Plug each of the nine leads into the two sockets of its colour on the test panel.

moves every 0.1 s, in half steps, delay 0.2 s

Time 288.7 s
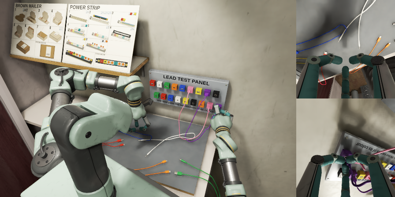C534 R581655443519502598403489520005t500490633i510504633m490505633e563674318 L479663425499600500594500465020t500518633i515491632m484491632e410593423

hold
hold
Ri482500488m518497487
Rm519498487
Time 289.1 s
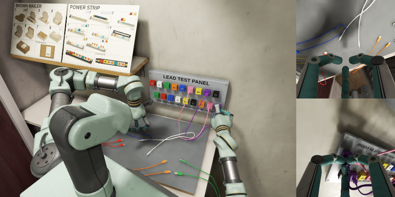C534 R581655444519502598403488519005t500490633i509505632m490504633e564673319 L479663425500600500594500465020t500518633i515491632m484491632e410593423

Ri484498489
Ri486495490m516501490
Ri487492491m515502491
Ri489491492
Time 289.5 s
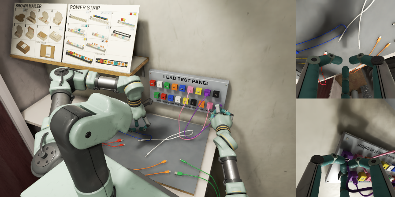C534 R581655445519502598403488520005t500490633i503514630m492500630e563673319 L479663425499600500594500465020t500518633i515491632m484491632e410593423

Ri490490492m515503492
Ri491489492m515504492
R500498498i491489492m515505492
R503498503i492488492m514506493
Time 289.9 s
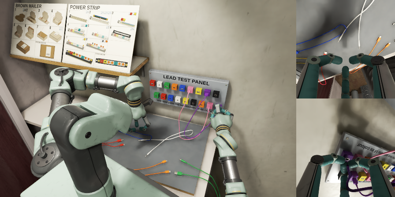C534 R581655445519502598403488520005t500490633i502513631m492500631e563673319 L479663425499600500594500465020t500518633i515491632m484491632e410593423

R504498507i492487492
R507496512i493487493m514507494
R507496514i493487493m514508494
R507496514i493487493m514509494
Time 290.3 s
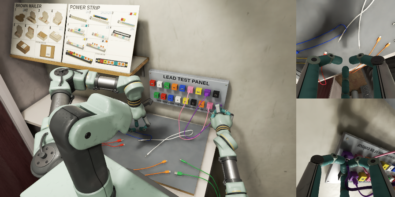C534 R581655445519502598403488520004t500490633i504512631m492500630e564672319 L479663425500600500594500465020t500518633i515491632m484491632e410593423

Ri493487493m513509495
R501496504t500500501i492487492m513510495
R500496502i492486492m513511496
R497496497i492486491
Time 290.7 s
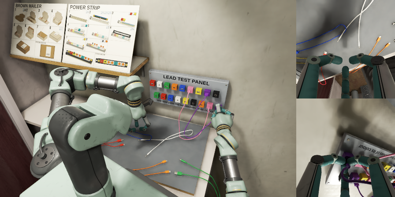C534 R582655446519502598403488520002t500491631i507509633m493501630e564671320 L479663425499600500594500465020t500518633i515491632m484491632e410593423

R497496495t500500502i491486491m512511497
Ri491492492m508508498
Ri500501500m494497503
Rt500500501i501503501m490494505
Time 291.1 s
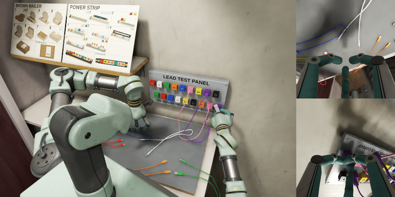C534 R582655446519502598403488520005t500490632i507499631m503513628e564672320 L479663425499600500594500465020t500518633i515491632m484491632e410593423

Ri501504501m491495504
Ri500503501
Ri499503500m497497500
hold
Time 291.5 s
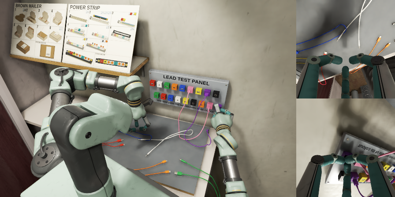C534 R582655446520502598403488520003t500490633i509503632m494508632e564672320 L479663425499600500594500465020t500518633i515491632m484491632e410593423

Ri500501500
hold
hold
hold
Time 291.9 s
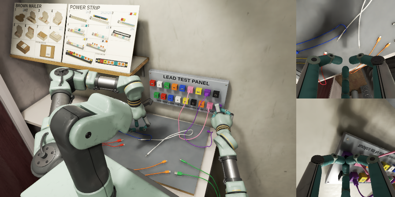C534 R582655446520502598403488520003t500490633i508505632m492505632e564672320 L479663425499600500594500465020t500518633i515491632m484491632e410593423

hold
hold
hold
hold
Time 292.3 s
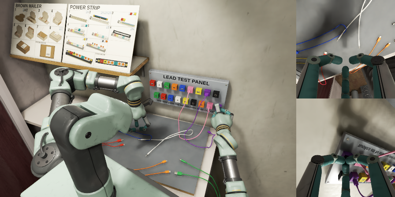C534 R582655446520502598403488520003t500490633i508505632m492505632e564672320 L479663425499600500594500465020t500518633i515491632m484491632e410593423

hold
hold
hold
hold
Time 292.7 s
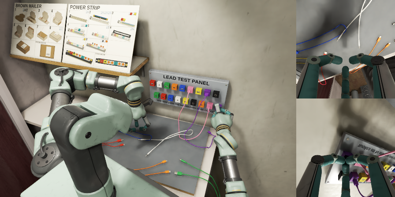C534 R582655446520502598403488520003t500490633i508505632m492505632e564672320 L479663425499600500594500465020t500518633i515491632m484491632e410593423

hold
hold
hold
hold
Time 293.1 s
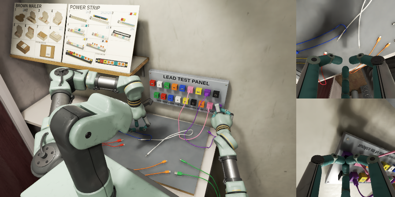C534 R582655446520502598403488520003t500490633i508505632m492505632e564672320 L479663425499600500594500465020t500518633i515491632m484491632e410593423

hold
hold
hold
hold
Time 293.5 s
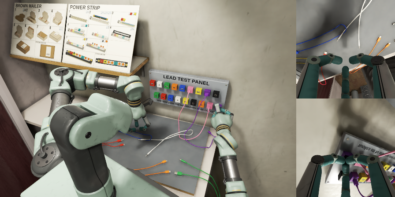C534 R582655446520502598403488520003t500490633i508505632m492505632e564672320 L479663425499600500594500465020t500518633i515491632m484491632e410593423

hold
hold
Rt500492500i507504500m493503500
Rt500489500m492504500
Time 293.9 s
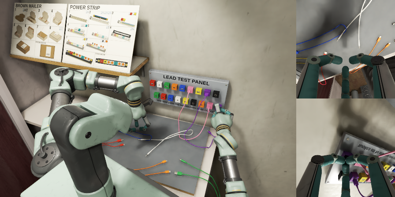C534 R582655446520502598403488520003t500490633i508505632m492505632e564672320 L479663425499600500594500465020t500518633i515491632m484491632e410593423

Rt500489500
Rt500495500
Rt500501500
Rt500503500
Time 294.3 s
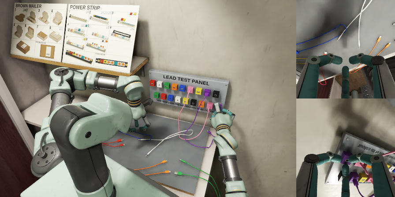C534 R582655446519502598403488520019t500480632i514508632m485508632e564672320 L479663425500600500594500465020t500518633i515491632m484491632e410593423

R499498494
R496498489
R494498482497500493500
R491496475494502480500
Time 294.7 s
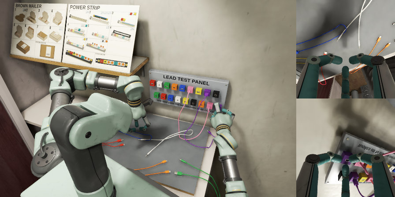C534 R582655446519502598403488520020t500482632i515509633m484509632e564672320 L479663425499600500594500465020t500518633i515491632m484491632e410593423

R488494473488504462500
R487494475482506443500e510502490
R488492479476508425500e516494493
R490492481473508414500e519488496
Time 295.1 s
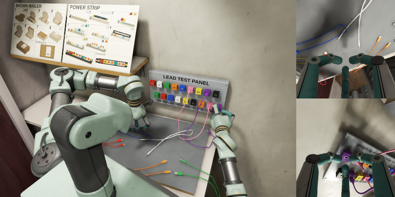C534 R580655443521504598402501521020t500482632i515509633m484509632e564673318 L479663425499600500594500465020t500518633i515491632m484491632e410593423

R492490482472508409500
R492492482472510409500
R492492482472510409500
R492492482472510409500
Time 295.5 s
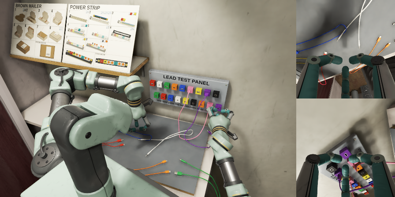C534 R579654440528507596415547521020t500482632i515509633m484509632e567672316 L479663425500600500594500465020t500518633i515491632m484491632e410593423

R492494482470510407500
R492492482470508407500
R490492479471508411500
R488492471474508418500
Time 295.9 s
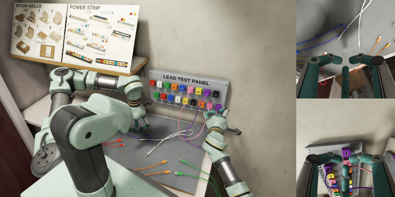C534 R578654437536505593450586514020t500482632i515509633m484509632e571669316 L479663425499600500594500465020t500518633i515491632m484491632e410593423

R478490454478508433500
R469486429486506454500
R456482408492500473500
R446484389495496487500
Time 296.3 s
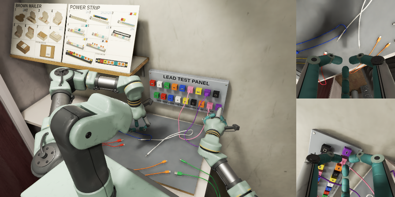C534 R576653433541501591492600502020t500482632i515509633m484509632e575666315 L479663425499600500594500465020t500518633i515491632m484491632e410593423

R435486382495486497500
R425494380492474500500
R416498382489460504500
R411506387485452505500
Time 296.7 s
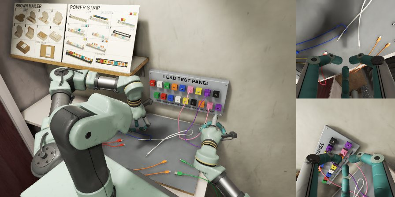C534 R567651416539501592500600498020t500482632i515509633m484509632e578670305 L479663425500600500594500465020t500518633i515491632m484491632e410593423

R416508401485450505500
R432506421487458505500
R453504446491470504500
R472500469
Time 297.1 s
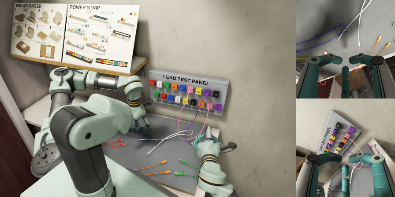C534 R553652399515509598500600491020t500482632i515509633m484509632e586668291 L479663425500600500594500465020t500518633i515491632m484491632e410593423

hold
hold
hold
hold
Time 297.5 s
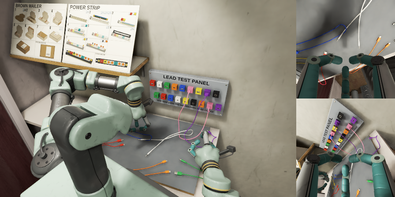C534 R548652394505512599500599488020t500482632i515509633m484509632e590664285 L479663425499600500594500465020t500518633i515491632m484491632e410593423

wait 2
Re515478506
Re526458510
R500498498e537438517
Re539430519
Re536426523
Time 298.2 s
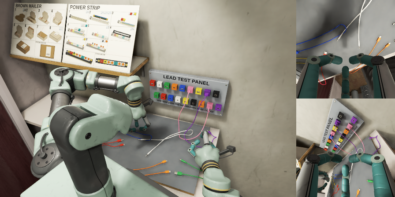C534 R548652394505512599500599488020t500482632i515509633m484509632e591662286 L479663425499600500594500465020t500518633i515491632m484491632e410593423

Re533424524
Re531424526
Re527426527
hold
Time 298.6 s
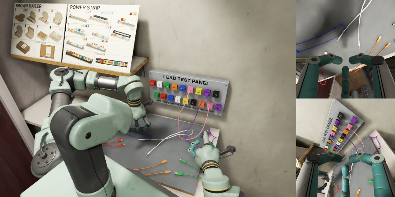C534 R548652394505512599500599488020t500482632i515509633m484509632e597651289 L479663425499600500594500465020t500518633i515491632m484491632e410593423

hold
hold
hold
hold
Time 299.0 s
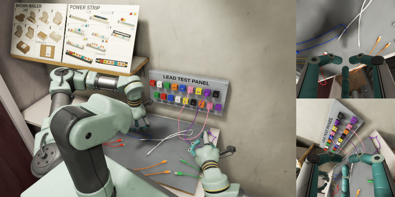C534 R548653394505512599500599488020t500482632i515509633m484509632e600642292 L479663425499600500594500465020t500518633i515491632m484491632e410593423

R512496493 L510500494500490500500t500502499i502499500m498499500
R530492486500502500500 L524502487500476500500
R559488477500506500500 L548506478500452500500t500502500
R586484466500508500500e527458426 L569510469500432500500
R608482459500512500500e529452410 L585512462500414500500
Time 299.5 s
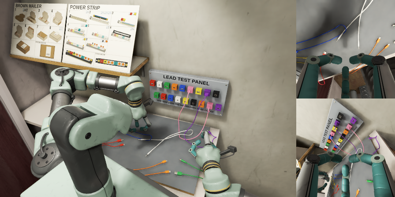C534 R550652394505512599500599488020t500482632i515509633m484509632e601641291 L480663424500600500595500469022t500519632i516491632m483490632e411593423

R619480454500512500500e525448399 L592514458500406500500
R619478454500512500500e519450400 L594516456500402500500
R613480456500512500500 L594516456500400500500
R593482464502510500500 L594516456502398500500
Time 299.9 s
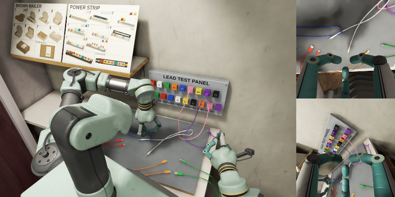C534 R565650388511513599499599488020t500482632i515509633m484509632e605634278 L492666420499600499600501509024t500520633i517490633m483490632e423595426

R566486474 L594516458502398500500
R539490484500504500500 L594516458502398500500
L594516458500400500500
L592516458500400500500
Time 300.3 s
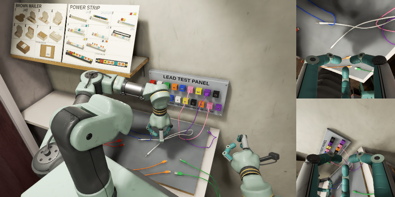C534 R581648382516512598498599488020t500482632i515509633m484509632e607629265 L508668413499600499580501560024t500520633i517490633m483490632e440600426

L594516458500400498500
L594516458500398498500
L593516460502398499500
L590518467500398500500
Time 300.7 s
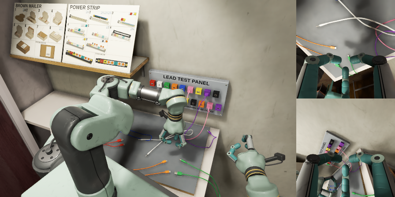C534 R584647382517513598498599488020t500482632i515509633m484509632e607627263 L521671408499600499543501590024t500520633i517490633m483490632e455605423

L586520483502398500500
L578526516500402500500
L571532547500406500500
L568538579500422498500
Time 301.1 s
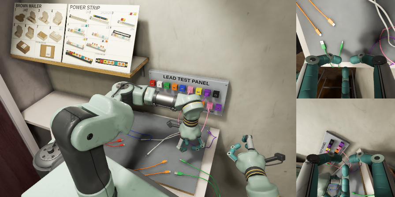C534 R584647381517513598498599488020t500482632i515509633m484509632e607627263 L538674402499600499482500598024t500520633i517490633m483490632e470611418

L567542593500438498500
L556538587502462499500
L542528567502480500500
L524516540
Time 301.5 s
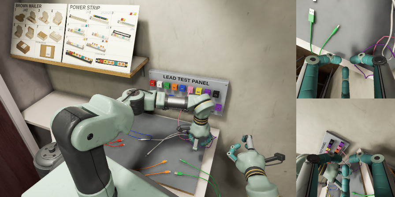C534 R584647382517513598498599488020t500482632i515509633m484509632e607627263 L550680411499600499440501580024t500520633i517490633m483490632e480616413

hold
hold
hold
L496498501500500498500
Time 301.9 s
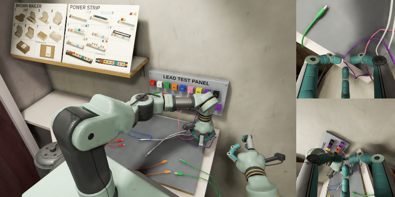C534 R584647381517513598498599488020t500482632i515509633m484509632e607627263 L556684420499600499433500574024t500520633i517490633m483490632e487618407

hold
hold
hold
hold
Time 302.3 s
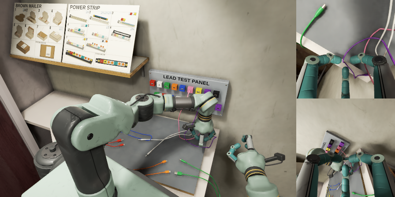C534 R584647382517513598498599488020t500482632i515509633m484509632e607627263 L556685421499600499433500574024t500520633i517490633m483490632e487618407

R494498501 L494496499
R493498503
hold
R496496501
hold
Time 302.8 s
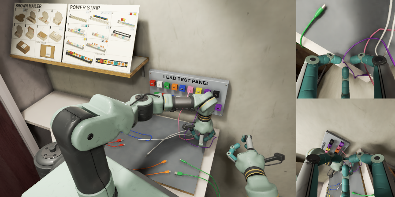C534 R584647382517513598498599488020t500482632i515509633m484509632e607628263 L556685421500600499433500574024t500520633i517490633m483490632e487619408

hold
L496508499
L496520499
L496538499
L496548499502500499500
L496546499
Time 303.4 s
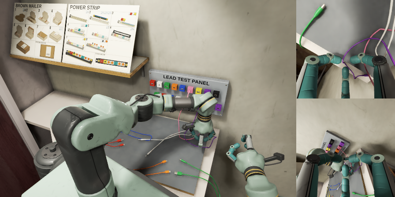C534 R583647382517513598498599488020t500482632i515509633m484509632e607628264 L556685421500600499433500574024t500520633i517490633m483490632e487619407

L496538499
L496526499
L496514499
L496506499
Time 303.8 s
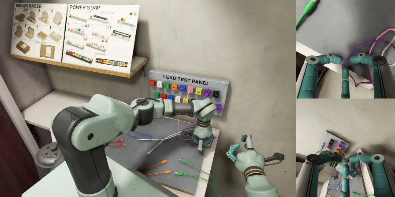C534 R583647382517513598498599488020t500482632i515509633m484509632e607628264 L556693421500600500433500574024t500520633i517490633m483490632e487624407

hold
Lt500495500i497502500m503502500
Li496502500m504502500
Lt500495500m504502500
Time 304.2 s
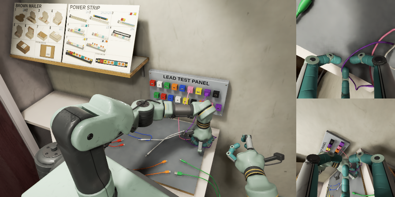C534 R583647382517512598498599488020t500482632i515509633m484509632e607628264 L556695421500600500433500574024t500520632i517490632m483490632e487625406

Lt500496500i496502500m504503500
Lt500496500i496502500m504503500
Lt500496500i496502500
Lt500496500i496502500m504502500
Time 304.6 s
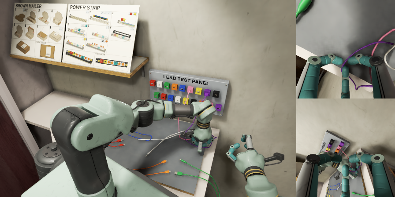C534 R583647382517513598498599488020t500482632i515509633m484509632e607628264 L556695421500600500433500574014t500514632i513492632m487492632e487625406

Lt500496500i496502500m504502500
Lt500496500i496502500m504502500
Lt500496500i496502500m504502500
Lt500495500i496503500m504502500
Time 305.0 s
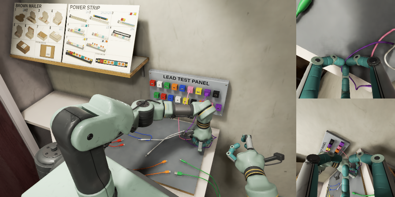C534 R583647382517513598498599488020t500482632i515509633m484509632e607628264 L556695421500600500433500574005t500509632i509495632m490495632e487625406

Lt500495500i496503500m505503500
Lt500500499i495504499m505503499
Li494504499m502501499
Lt500496498i496503497m504502497
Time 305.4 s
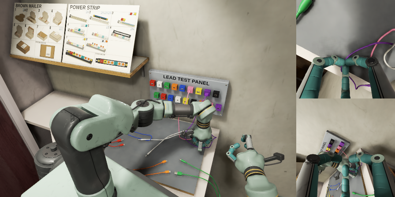C534 R583647382517512598498599488020t500482632i515509633m484509632e607628264 L556695421500600501433500574001t500507634i507495634m493495634e487625406

Lt500492496i493504494m508503494
Lt500490494i490506491m511505491
Li489507491m512506491
Lt500491494
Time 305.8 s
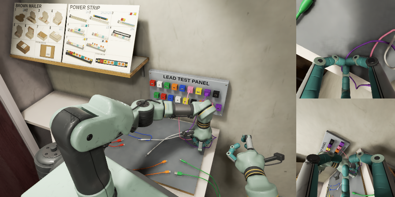C534 R583647382517512598498599488020t500482632i515509633m484509632e607628264 L556695421500600500433500574000t500508634i507496634m493497634e487625406

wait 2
L496500499
L496496499
L497488497
L495476495
L493462486
L490450479
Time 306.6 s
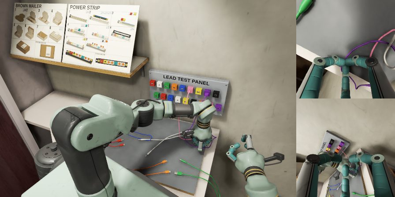C534 R583647382517513598498599488020t500482632i515509633m484509632e607628264 L556695421500600500433500574000t500507634i507495634m493496634e487625406

L485440468
L478436460
L472434454498498500500e472472522
L465436449498496500500e468474523
